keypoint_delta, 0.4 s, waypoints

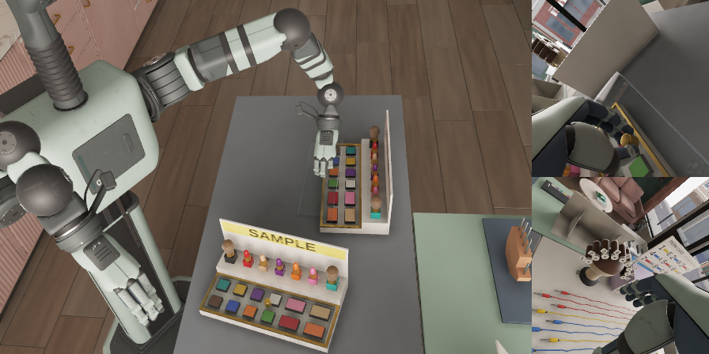R -266 671 419, 0 100 0, 75 0 -66, 81, tips 13 -10 103, 18 89 104, 3 90 105, -11 90 102. L 43 1037 994, -3 100 -4, 18 4 98, 9, tips 13 -30 104, 20 -52 105, 5 -51 104, -8 -35 48. Base. Camera 1120, -8 72 69, 99 10 0

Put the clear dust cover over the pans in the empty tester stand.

R500500500500500500500500500 L539503504497500491502500508t501491498i499505498m500504498r500499499 B500500500
